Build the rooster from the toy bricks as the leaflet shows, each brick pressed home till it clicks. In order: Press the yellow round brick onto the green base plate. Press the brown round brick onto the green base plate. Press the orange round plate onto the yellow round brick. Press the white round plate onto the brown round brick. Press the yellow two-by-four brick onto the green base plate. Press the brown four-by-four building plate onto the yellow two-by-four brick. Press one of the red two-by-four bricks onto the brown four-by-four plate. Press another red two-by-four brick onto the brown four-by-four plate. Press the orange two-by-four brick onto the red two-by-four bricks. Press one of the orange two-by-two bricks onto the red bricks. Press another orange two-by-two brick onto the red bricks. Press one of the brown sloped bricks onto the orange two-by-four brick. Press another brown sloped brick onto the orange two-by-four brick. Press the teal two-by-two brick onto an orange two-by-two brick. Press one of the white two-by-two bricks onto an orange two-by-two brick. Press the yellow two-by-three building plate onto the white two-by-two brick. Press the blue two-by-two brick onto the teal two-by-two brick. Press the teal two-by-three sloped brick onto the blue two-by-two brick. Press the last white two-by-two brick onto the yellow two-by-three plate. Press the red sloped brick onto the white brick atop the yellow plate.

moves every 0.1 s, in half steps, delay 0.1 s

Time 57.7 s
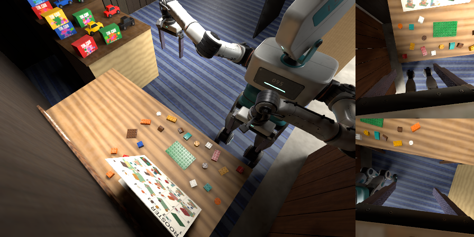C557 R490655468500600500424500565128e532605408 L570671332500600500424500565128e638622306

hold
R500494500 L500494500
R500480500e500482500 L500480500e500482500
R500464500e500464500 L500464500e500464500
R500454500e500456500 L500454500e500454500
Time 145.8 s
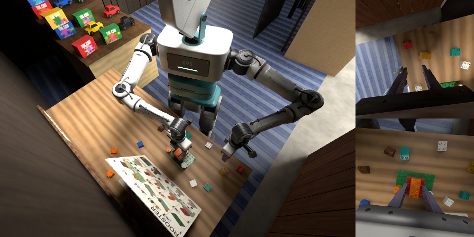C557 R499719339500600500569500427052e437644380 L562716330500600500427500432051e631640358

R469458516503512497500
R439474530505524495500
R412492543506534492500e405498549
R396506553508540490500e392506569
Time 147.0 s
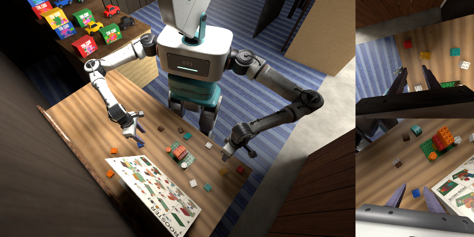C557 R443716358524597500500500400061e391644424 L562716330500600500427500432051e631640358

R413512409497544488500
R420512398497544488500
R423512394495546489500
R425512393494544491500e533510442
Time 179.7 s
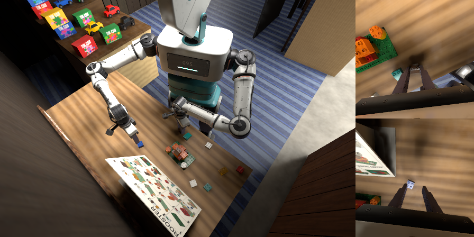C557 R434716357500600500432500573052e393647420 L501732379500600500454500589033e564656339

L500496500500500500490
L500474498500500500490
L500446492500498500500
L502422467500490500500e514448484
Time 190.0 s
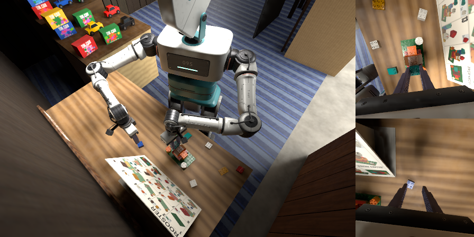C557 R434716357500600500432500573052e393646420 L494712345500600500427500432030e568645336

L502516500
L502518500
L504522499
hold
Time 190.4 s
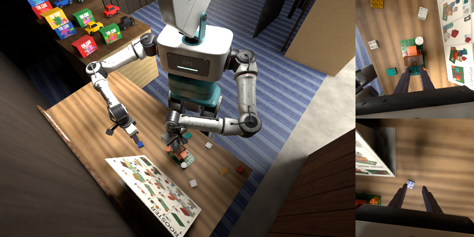C557 R434716357500600500432500573052e393646420 L494714345500600500427500432030e569647336

hold
L502510500
L500502500500500500521
L500500500
hold
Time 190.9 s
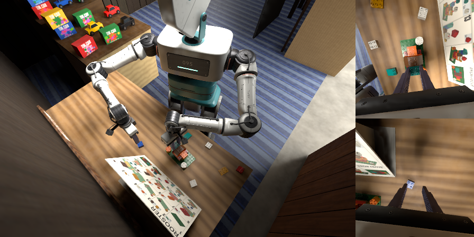C557 R434716357500600500432500573052e393647420 L494714345500600500427500432030e569647336

hold
hold
hold
L500496500
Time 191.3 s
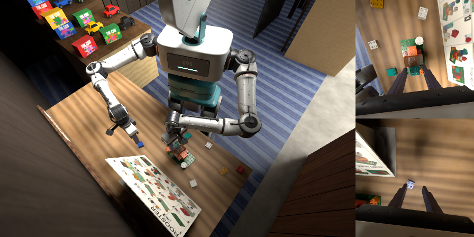C557 R434716357500600500432500573052e393646420 L494714345500600500427500432051e569647336

L500476500
L504456501
L532454504500498500500
L565468510500496500500
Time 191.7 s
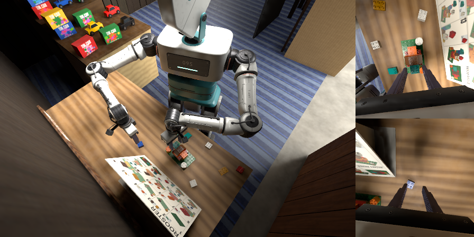C557 R434716357500600500432500573052e393646420 L494709345500600500427500432051e569644336

L594494513502492500500e589494500
L614520516502490500500e608502510
L618540517500490498500
L614552516500492498500
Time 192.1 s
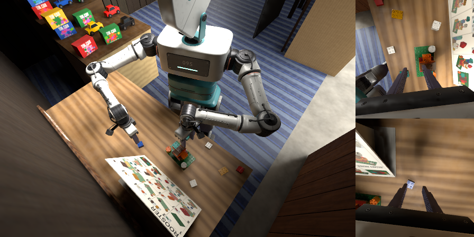C557 R434716357500600500432500573052e393647420 L513707348499600500431499428051e588643336

L603558515502492500500
L590554514502492500500
L565540510
L539524507500498498500
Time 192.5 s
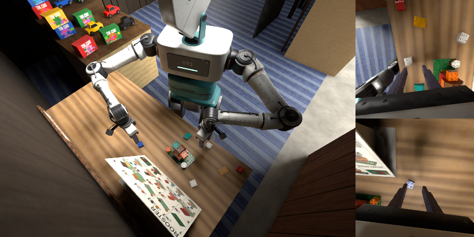C557 R434716357500600500432500573052e393647420 L536719351499600500436499424051e611647345

L517512502500498498500
hold
hold
hold
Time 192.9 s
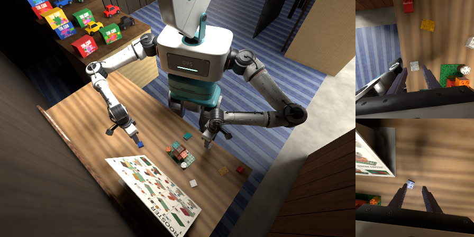C557 R434716357500600500432500573052e393647420 L541722352500600500437500423051e616648348

hold
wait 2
L500522500
L500542500
L500542502
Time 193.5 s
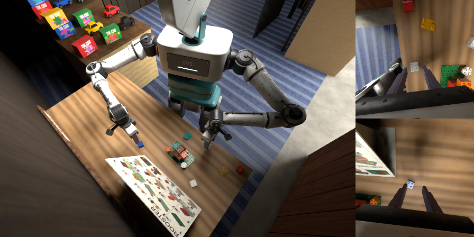C557 R434716357500600500432500573052e393647420 L541724352500600500437500423051e616649348

L500530500
L500518500
L498510500500500500460
L498506500500500500460
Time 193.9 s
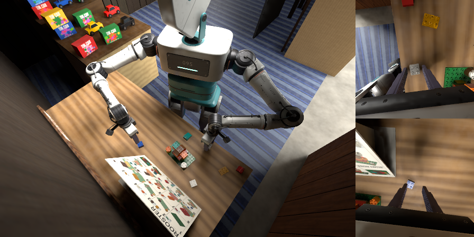C557 R434716357500600500432500573052e393647420 L541731352500600500437500423051e615652348

L500502500500500500460
L500500500500500500460
hold
hold
L500494498e501492498
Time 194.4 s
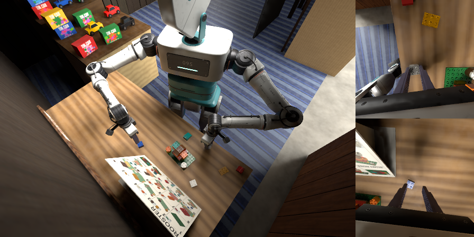C557 R434716357500600500432500573052e393647420 L541732352500600500437500423030e615652348

L495470497e498480492
L485442491500502500500
L459420477500506500500
L431412466502510500500
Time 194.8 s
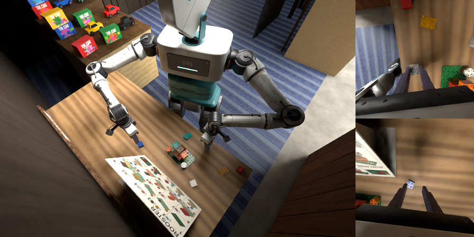C557 R434716357500600500432500573052e393647420 L539725351500600500436500423030e614649347

L410422455502510500500
L400440447500510500500
L398464448498510500500
L405484452498510500500e406486481
